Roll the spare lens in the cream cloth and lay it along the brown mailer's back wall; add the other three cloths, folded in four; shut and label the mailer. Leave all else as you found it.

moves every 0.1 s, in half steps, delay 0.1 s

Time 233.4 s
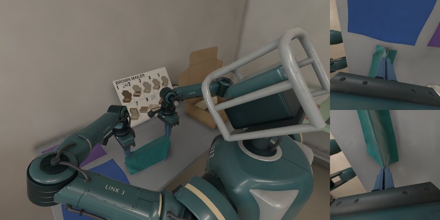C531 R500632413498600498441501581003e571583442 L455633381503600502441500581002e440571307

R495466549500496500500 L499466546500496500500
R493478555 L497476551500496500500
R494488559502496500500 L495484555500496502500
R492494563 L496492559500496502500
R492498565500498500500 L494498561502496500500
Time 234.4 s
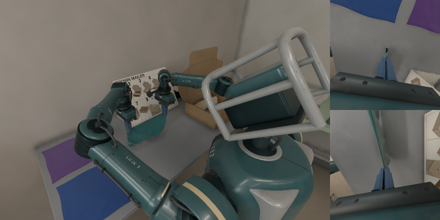C531 R496623445498600497436501577003e571582442 L453623411503600502436501576002e451570335

R497498526500498502500 L496500524500498500500
R499500514 L499500512
L500500504
hold
hold
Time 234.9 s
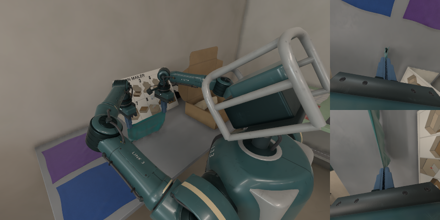C531 R495623451497600498435500576003e570582441 L452623417503600502435500576002e455571341

hold
hold
hold
hold
hold
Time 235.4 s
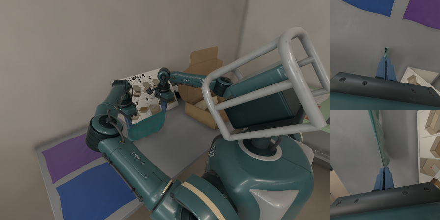C531 R495623451497600498435500576003e570582441 L452623417503600502435500576002e455571341

hold
hold
hold
hold
hold
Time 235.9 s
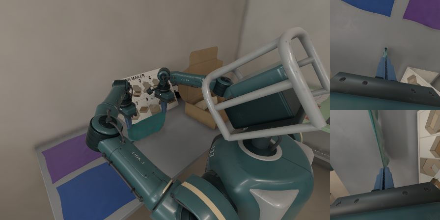C531 R495623451497600498435500576003e570582441 L452623417503600502435500576002e455571341

hold
hold
hold
R532480459 L534480458e486468457
R566460417 L568460417
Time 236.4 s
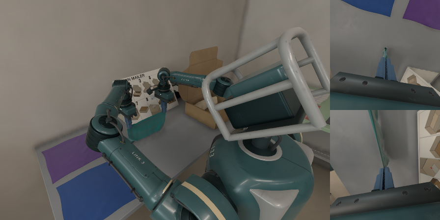C531 R495623451497600498435500576003e570582441 L452623417503600502435500576002e455571341

R550466441 L548466439
R487500515 L487500515
R439528572 L439528574
R446526566 L446526566
R504498496e506490499 L504498496
